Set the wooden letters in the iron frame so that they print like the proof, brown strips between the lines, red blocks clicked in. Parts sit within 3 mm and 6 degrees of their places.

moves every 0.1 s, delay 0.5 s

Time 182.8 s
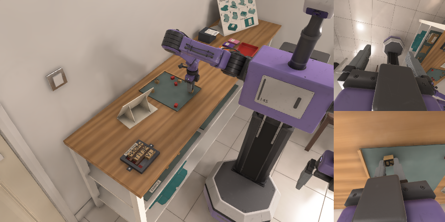C545 R535751551500600500450500414024e505638499 L592643321500600500417500556094e655603375

R454495448500480500500
R449499439500477500500e518482441
R448499434499476500500e522485441
R450499431499476500500e525488443
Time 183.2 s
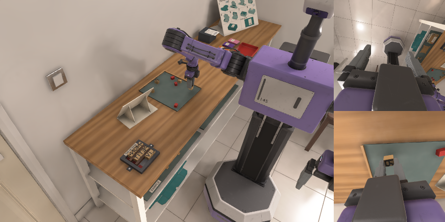C545 R533742550500600500451500413024e506632492 L592643321500600500417500556094e655603375

R451499429499476500500e527491447
R453500428500476500500e529494451
R455500426500475500500e529497455
R458500424499475500500e530500458
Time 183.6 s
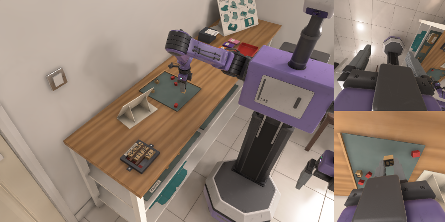C545 R520739534500600501470501405024e509626474 L592643321500600500417500556094e655603375

R460499423499475500500e529503462
R463499422499476500500e527506466
R465499421499476500500e525507470
R468500419499476500500e523509473
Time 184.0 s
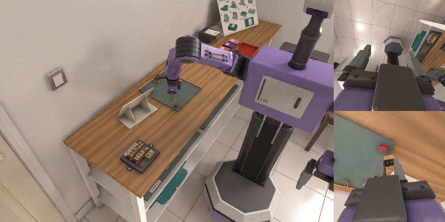C545 R503739511500600501498501400024e518623455 L592643321500600500417500556094e655603375

R471500419500475500500e521511476
R473500417500475501500e519513478
R476500417499475501500e516516480
R479500416499476500500
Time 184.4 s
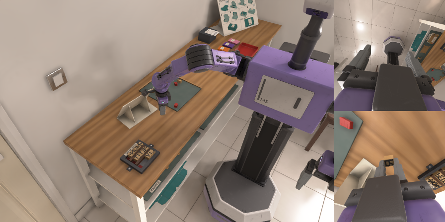C545 R489739485500600501526500404024e528624441 L592644321500600500417500556094e655603375

R482501418499476500500
R485508426500479500500
R489515437499482500500
R493515457499488500500e498522493
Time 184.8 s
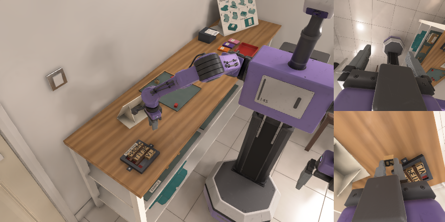C545 R479739458500600501553501415024e536628433 L592643321500600500417500556094e655603375

R496511474499492501500
R498505489
R499501496
hold
